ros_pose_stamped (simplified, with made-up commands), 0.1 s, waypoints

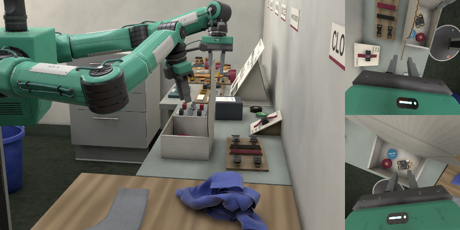R 613 -156 183, 22 9 -97, 36 -93 0, 28. L 735 19 236, -6 -25 -97, -98 19 1, 28. Base. Camera 512 -1534 513, 4 96 -27, 100 -4 0
right_pose: {position: {x: 0.6127, y: -0.1565, z: 0.1830}, orientation: {x: -0.976, y: -0.182, z: -0.118, w: 0.023}}
right_gripper: {position: 0.0278}
left_pose: {position: {x: 0.7346, y: 0.0190, z: 0.2361}, orientation: {x: 0.631, y: -0.765, z: 0.077, w: 0.101}}
left_gripper: {position: 0.0281}
base: {forward: 0.0000, left: 0.0000, turn_left: 0.000}

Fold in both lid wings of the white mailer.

right_pose: {position: {x: 0.6236, y: -0.1924, z: 0.2078}, orientation: {x: -0.951, y: -0.287, z: -0.114, w: 0.036}}
left_pose: {position: {x: 0.7359, y: 0.0150, z: 0.2231}, orientation: {x: 0.626, y: -0.770, z: 0.078, w: 0.099}}
base: {forward: 0.0000, left: -0.0005, turn_left: 0.000}
